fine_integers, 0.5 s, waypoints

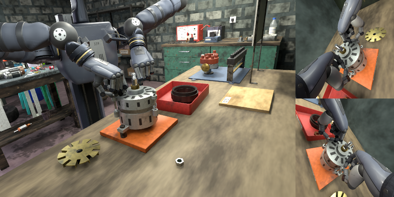R 503 -110 142, 0 0 -100, 64 77 0, 0, tips 13 37 106, 19 54 108, 7 45 63, -10 42 56, -22 41 51. L 464 19 142, 0 1 -100, -90 43 1, 0, tips 20 -36 106, 19 -57 108, 6 -45 62, -10 -43 56, -22 -42 51. Camera 1002 -344 345, -75 55 -37, 62 78 -9
50303,-10993,14164,10608,29543,-14,0,1336,3713,10571,1882,5442,10751,668,4507,6260,-1025,4232,5591,-2184,4140,5140,46363,1888,14185,-16746,26561,119,0,2041,-3595,10600,1852,-5701,10829,610,-4470,6243,-1006,-4289,5598,-2210,-4206,5095

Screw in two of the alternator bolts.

49773,-11025,14049,20074,24166,65,0,1977,5546,9446,2309,3578,9512,668,4461,6301,-1032,4285,5530,-2112,4055,5211,46440,1632,14090,-6628,30742,43,0,1953,-5368,9523,2237,-3804,9421,610,-4471,6283,-1031,-4195,5599,-2154,-4170,5094
